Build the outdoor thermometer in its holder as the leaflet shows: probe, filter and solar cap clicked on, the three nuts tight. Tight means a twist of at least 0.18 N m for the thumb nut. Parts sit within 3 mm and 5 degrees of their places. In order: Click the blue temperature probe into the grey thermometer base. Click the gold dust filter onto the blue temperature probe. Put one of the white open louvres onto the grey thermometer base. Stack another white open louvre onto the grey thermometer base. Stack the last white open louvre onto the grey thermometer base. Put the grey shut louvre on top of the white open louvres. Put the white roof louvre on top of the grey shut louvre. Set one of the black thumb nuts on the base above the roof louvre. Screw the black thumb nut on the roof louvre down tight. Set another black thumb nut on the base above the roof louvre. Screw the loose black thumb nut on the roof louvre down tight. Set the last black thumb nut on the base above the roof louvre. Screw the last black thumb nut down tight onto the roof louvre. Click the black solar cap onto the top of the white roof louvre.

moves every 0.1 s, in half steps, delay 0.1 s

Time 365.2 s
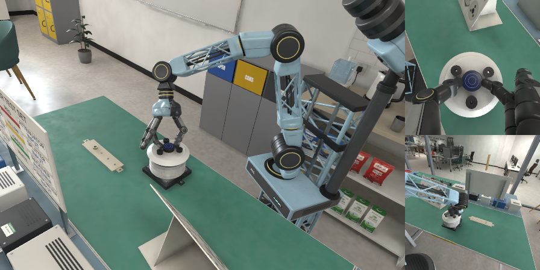C535 R487673476513585448404498471040t500467675i530603673m500530677r470599675e584570505

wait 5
R500496500
hold
hold
R500500500
hold
hold
hold
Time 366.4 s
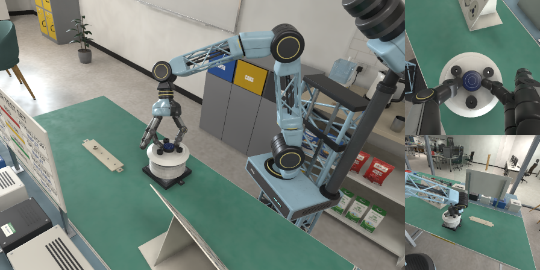C535 R487672476514585448404498471040t500467675i530603673m500530677r470599675e584570505

Rt500513497i500505497m500482495
Rt500505499i500502499m500492498
Rt500499500i500499500m500499500
Ri500498501m500501500
Rt500499500
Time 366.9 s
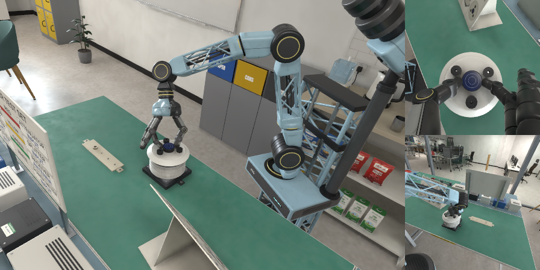C535 R487672476513585448404498471044t500465676i530603673m500532678r470599675e584570505

Ri500497502m500501500
Rt500498500i500501500m500503500r500503498
Rt500494500i500508495m500507500r500508495
Rt500491500i500515490m500507500r500515491
Rt500494500i500511492r500516489
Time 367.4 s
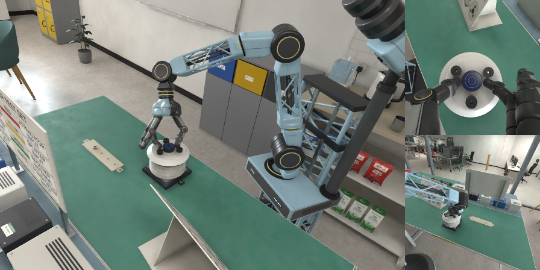C535 R487672476513585448404498471053t500460676i530609670m500537678r470607670e584570505

Rt500498500i500513489r500514490
Rr500509492
Ri500510491r500510492
R500490500i500508493r500505496
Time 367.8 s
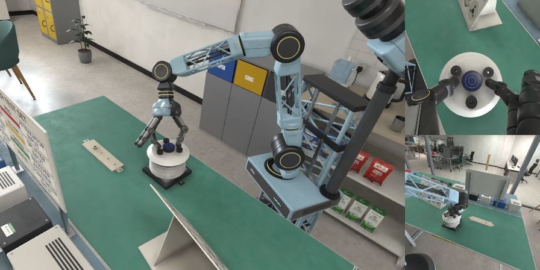C535 R487672476513585448404498471058t500458676i530616664m500539678r470619662e584570505

R500480500i500508494r500505496
R500462502i500507494r500504496
R498446506i500505496
R495430518i500503497r500503497
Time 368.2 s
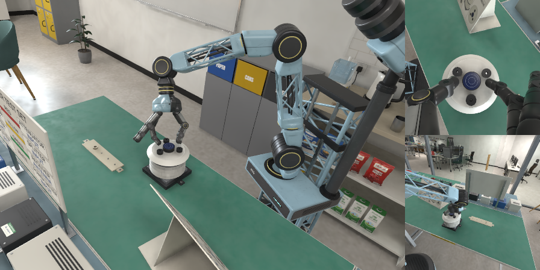C535 R486664477513585448404497471058t500458676i530623658m500539678r470622660e587569505

R492420531
R493424535i500502498
R492436533i500504496r500504496
R494458525
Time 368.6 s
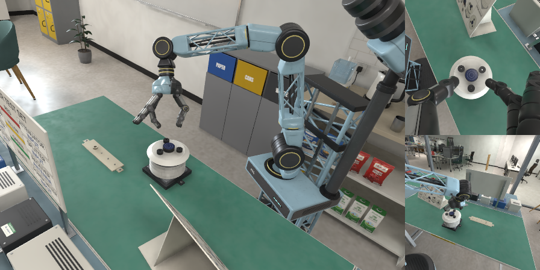C535 R485648484513585449404497471058t500458676i530622660m500539678r470622659e589569506

R495478516
R497490508i500503497r500504496
hold
hold
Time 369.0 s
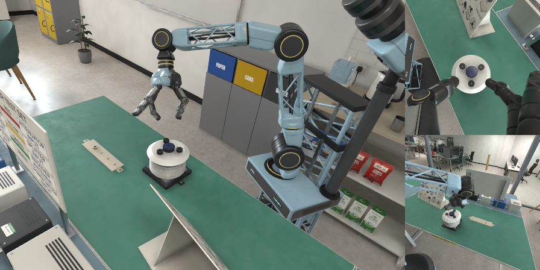C535 R484645486513585448404498471058t500458676i530621660m500539678r470622660e588569507

Ri500503497
hold
hold
Ri500503497
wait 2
Ri500503497
hold
Ri500503497
Ri500507494
hold
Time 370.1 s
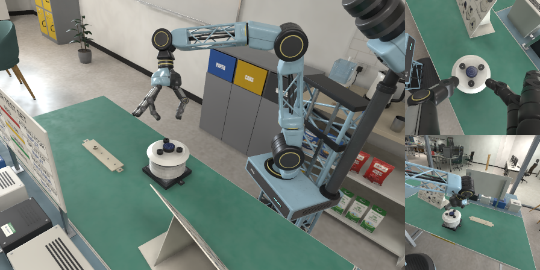C535 R484645486513585448404498471058t500458676i530618663m500539678r470622660e588569507

Ri500508493
Ri500503497
hold
hold
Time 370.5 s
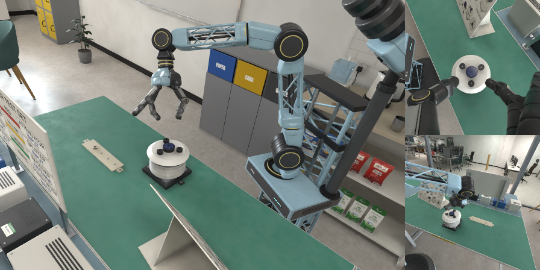C535 R484645486513585448404498471058t500458676i530624657m500539678r470622660e588569507

done
